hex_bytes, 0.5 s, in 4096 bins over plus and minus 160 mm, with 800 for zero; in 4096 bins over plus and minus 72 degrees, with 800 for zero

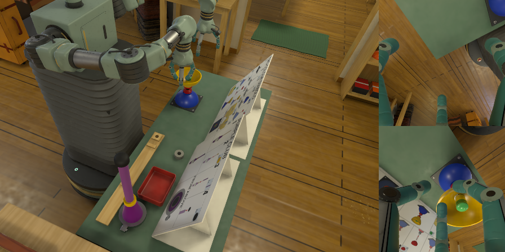R 14 724 938, 1 100 0, 4 0 100, 38, tips 0 -27 146, 23 13 147, -23 14 147. L 118 725 1213, 0 100 0, -38 0 -92, 133, tips 0 75 147, 64 -37 147, -65 -37 146. Base. Camera 915, 5 74 67, 100 -7 0

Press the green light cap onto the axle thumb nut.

9E83B9805800800800B858008008008008008007EF8048018018047FF8008008000FB800800800800800800800800800800800800
